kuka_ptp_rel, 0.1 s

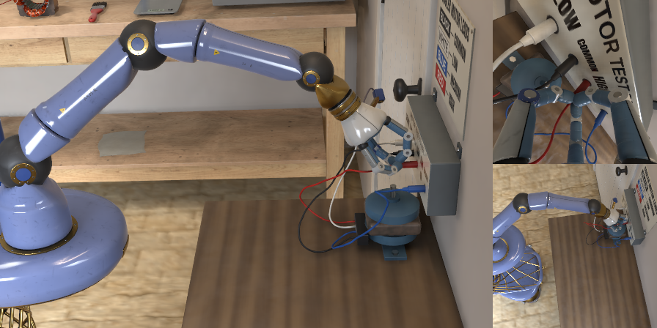R joints -19 47 -32 64 23 34 53, 799 -3 183, 65 -12 -75, 30 -86 41, 1, tips 0 -9 132, 5 3 128, -7 7 133. Torso joints 472. Base. Camera 592 -1232 885, -6 87 -49, 100 4 -6

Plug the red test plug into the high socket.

PTP_REL {A1 -0.10, A2 -0.24, A3 0.00, A4 0.44, A5 -0.02, A6 -0.20, A7 -0.08}
GRIP(7.4)
SET_thumb({thumb_x 0.0, thumb_y -5.6, thumb_z 2.9})
SET_index({index_x 4.5, index_y 3.3, index_z 4.2})
SET_middle({middle_x -4.6, middle_y 2.4, middle_z 4.5})
